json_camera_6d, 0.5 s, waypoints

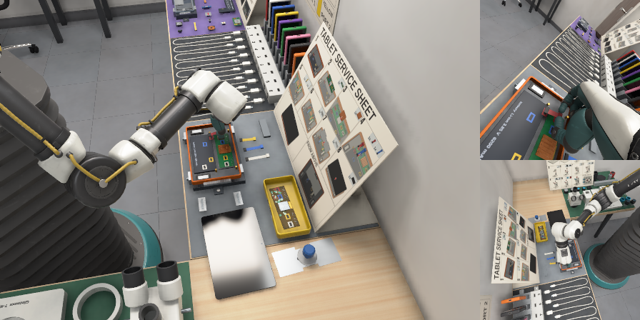R -57 -76 1036, 3 64 77, -18 -75 63, 1, tips 17 35 106, 18 57 108, 7 45 63, -10 42 56, -22 42 51. Base. Camera 1541, -2 -64 -77
{"arm": {"position": [-0.057, -0.076, 1.036], "rotation": [-0.983, 0.157, -0.098, -0.183, -0.753, 0.632], "gripper": 0.001, "thumb": [0.017, 0.035, 0.106], "index": [0.018, 0.057, 0.108], "middle": [0.007, 0.045, 0.063], "ring": [-0.010, 0.042, 0.056], "little": [-0.022, 0.042, 0.051]}, "base": [0.000, 0.000, 0.000]}

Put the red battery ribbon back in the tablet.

{"arm": {"position": [-0.055, -0.070, 1.044], "rotation": [-0.991, 0.116, -0.068, -0.132, -0.761, 0.636], "gripper": 0.000, "thumb": [0.018, 0.039, 0.104], "index": [0.019, 0.053, 0.106], "middle": [0.007, 0.045, 0.063], "ring": [-0.010, 0.043, 0.056], "little": [-0.021, 0.041, 0.051]}, "base": [0.000, 0.000, 0.000]}
